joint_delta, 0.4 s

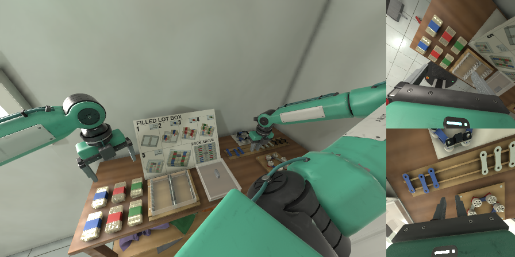R joints 39 122 -74 113 102 -50 24, 261 -677 74, 6 -4 -100, -53 -85 0, 23. L joints 99 11 -84 98 99 -96 88, 497 -65 234, 0 0 -100, 0 -100 0, 110. Torso joints 540. Base. Camera 117 -63 588, 59 -56 -58, -69 -73 0

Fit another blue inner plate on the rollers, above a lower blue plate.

R466388592427481409492500 L500501501503500500502500
